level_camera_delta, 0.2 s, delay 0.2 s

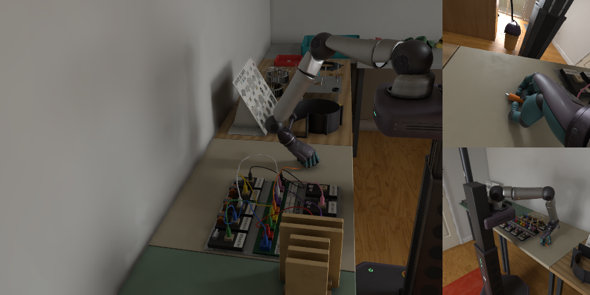R 307 889 1535, 20 94 28, 80 0 -60, 7, tips 18 31 106, 18 62 108, 6 44 74, -10 40 66, -22 39 60. Base. Camera 885, -3 46 89, 100 6 0

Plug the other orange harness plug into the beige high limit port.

R500500500500500500496t500502500i500497501m500500500r500500500l500500500 B500500500
